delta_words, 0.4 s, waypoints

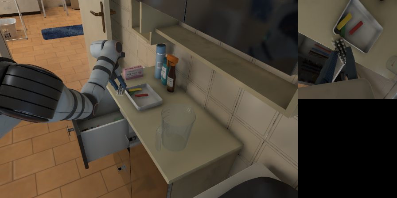R -104 531 797, 37 92 15, 92 -34 -19, 31. Camera 862, 2 60 80, 100 -3 0

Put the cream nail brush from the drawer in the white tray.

R right 78 down 6 near 21 tipnear 1 cw 25 tipright 1 close 10
